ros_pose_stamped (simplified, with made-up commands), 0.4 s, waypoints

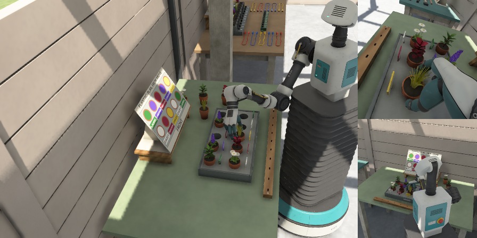R 547 -51 35, -20 29 -94, 82 57 0, 66, tips 15 6 124, 23 87 126, 6 88 125, -10 41 66, -21 39 59. Base. Camera 1284 1035 1161, -28 -74 -61, -90 42 -9
pose: {position: {x: 0.5471, y: -0.0513, z: 0.0355}, orientation: {x: -0.456, y: -0.873, z: -0.083, w: 0.155}}
gripper: {position: 0.0659}
thumb: {thumb_x: 0.0149, thumb_y: 0.0063, thumb_z: 0.1243}
index: {index_x: 0.0234, index_y: 0.0868, index_z: 0.1255}
middle: {middle_x: 0.0064, middle_y: 0.0876, middle_z: 0.1250}
ring: {ring_x: -0.0101, ring_y: 0.0405, ring_z: 0.0657}
little: {little_x: -0.0215, little_y: 0.0391, little_z: 0.0592}
base: {forward: 0.0000, left: 0.0000, turn_left: 0.000}

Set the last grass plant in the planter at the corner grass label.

pose: {position: {x: 0.5682, y: -0.1026, z: 0.1026}, orientation: {x: -0.456, y: -0.872, z: -0.083, w: 0.155}}
gripper: {position: 0.0679}
thumb: {thumb_x: 0.0150, thumb_y: 0.0051, thumb_z: 0.1243}
index: {index_x: 0.0234, index_y: 0.0878, index_z: 0.1255}
middle: {middle_x: 0.0064, middle_y: 0.0885, middle_z: 0.1249}
ring: {ring_x: -0.0101, ring_y: 0.0406, ring_z: 0.0659}
little: {little_x: -0.0208, little_y: 0.0391, little_z: 0.0581}
base: {forward: 0.0004, left: -0.0002, turn_left: -0.001}
